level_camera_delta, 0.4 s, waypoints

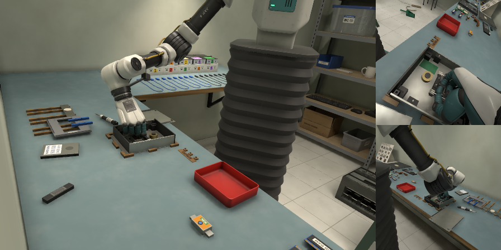R -134 420 840, 7 97 22, 57 14 -81, 0, tips 18 38 106, 20 51 107, 6 44 65, -10 41 57, -22 41 52. Base. Camera 1226, 4 40 92, 100 -9 0

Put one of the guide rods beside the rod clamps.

R500481500500501500500t501503498i500498498m500501498r500500499l500501500 B500500500
